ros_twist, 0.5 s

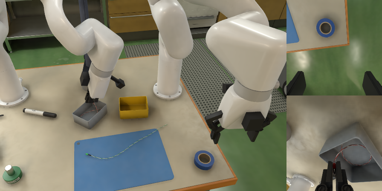R 174 14 76, -15 -37 -92, 94 22 -24, 5. L 486 418 191, 0 0 -100, 0 100 0, 89. Camera 863 149 662, -76 7 -65, 8 100 1

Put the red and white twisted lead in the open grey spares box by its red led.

right_twist: {linear: {x: -0.001, y: -0.001, z: -0.052}, angular: {x: 0.27, y: 0.32, z: 0.90}}
right_gripper: {position: 0.000}
left_twist: {linear: {x: 0.000, y: 0.000, z: 0.000}, angular: {x: 0.00, y: 0.00, z: 0.00}}
left_gripper: {position: 0.089}
